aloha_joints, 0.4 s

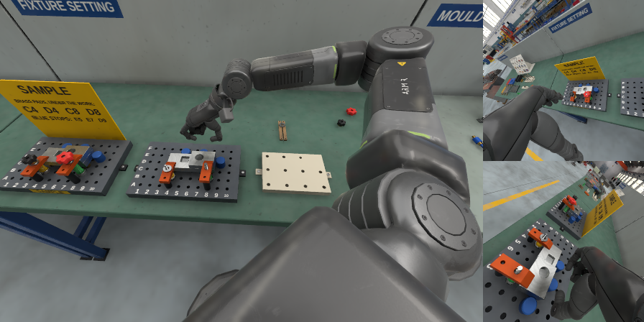R joints 105 63 -113 111 94 -41 -3, 451 -216 117, 0 0 -100, 66 75 0, 25, tips 17 19 106, 17 74 107, 6 44 74, -10 41 65, -22 40 58. L joints 120 42 -73 103 87 -103 60, 429 164 430, 0 0 -100, -100 0 0, 96, tips 15 12 123, 21 -106 124, 4 -106 125, -13 -107 122, -28 -104 102. Torso joints 340. Base. Head -38 51. Camera 57 -48 545, 48 -39 -79, -62 -79 1
[2.102, 0.727, -1.271, 1.802, 1.527, -1.803, 1.056, 1.00, 0.015, 0.012, 0.123, 0.021, -0.106, 0.124, 0.004, -0.106, 0.125, -0.013, -0.107, 0.122, -0.028, -0.104, 0.102, 1.831, 1.101, -1.972, 1.946, 1.645, -0.716, -0.054, 0.26, 0.017, 0.019, 0.106, 0.017, 0.074, 0.107, 0.006, 0.044, 0.074, -0.010, 0.041, 0.065, -0.022, 0.040, 0.058, 0.340, 0.000, 0.000, 0.000, -0.666, 0.894]

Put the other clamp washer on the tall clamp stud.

[2.100, 0.728, -1.272, 1.804, 1.525, -1.801, 1.057, 1.00, 0.015, 0.012, 0.123, 0.021, -0.106, 0.124, 0.004, -0.106, 0.125, -0.013, -0.107, 0.122, -0.028, -0.104, 0.102, 1.771, 1.309, -1.913, 1.826, 1.865, -0.808, -0.483, 0.26, 0.017, 0.019, 0.106, 0.017, 0.074, 0.107, 0.006, 0.044, 0.074, -0.010, 0.041, 0.066, -0.021, 0.039, 0.060, 0.341, 0.000, 0.000, 0.000, -0.667, 0.894]
